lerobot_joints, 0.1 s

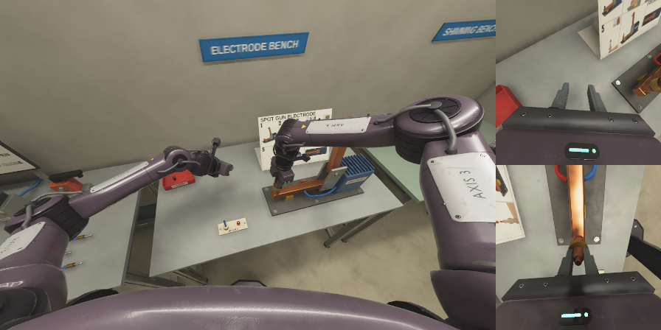R joints 98 17 -127 79 -57 13 -136, 541 -118 161, 0 0 -100, -95 -32 0, 19. L joints 49 45 -65 99 -42 -35 -94, 598 113 194, 58 -27 -77, -42 -91 0, 36. Torso joints 938. Base. Head 2 50. Camera 135 4 764, 64 2 -77, 3 -100 0
{"right_j1.pos": 98.4, "right_j2.pos": 17.4, "right_j3.pos": -126.8, "right_j4.pos": 79.2, "right_j5.pos": -57.3, "right_j6.pos": 13.4, "right_j7.pos": -135.6, "right_grip.pos": 17, "left_j1.pos": 49.3, "left_j2.pos": 44.8, "left_j3.pos": -64.7, "left_j4.pos": 98.6, "left_j5.pos": -41.6, "left_j6.pos": -35.1, "left_j7.pos": -93.7, "left_grip.pos": 33, "t1.pos": 937.7, "forward.pos": 0.0, "left.pos": 0.0, "turn_left.pos": 0.0, "pan.pos": 1.9, "tilt.pos": 49.9}

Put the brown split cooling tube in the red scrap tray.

{"right_j1.pos": 99.2, "right_j2.pos": 17.8, "right_j3.pos": -126.5, "right_j4.pos": 80.1, "right_j5.pos": -57.9, "right_j6.pos": 13.6, "right_j7.pos": -135.4, "right_grip.pos": 1, "left_j1.pos": 49.3, "left_j2.pos": 44.9, "left_j3.pos": -64.7, "left_j4.pos": 98.6, "left_j5.pos": -41.6, "left_j6.pos": -35.1, "left_j7.pos": -93.7, "left_grip.pos": 33, "t1.pos": 937.7, "forward.pos": 0.0, "left.pos": 0.0, "turn_left.pos": 0.0, "pan.pos": 1.8, "tilt.pos": 49.9}
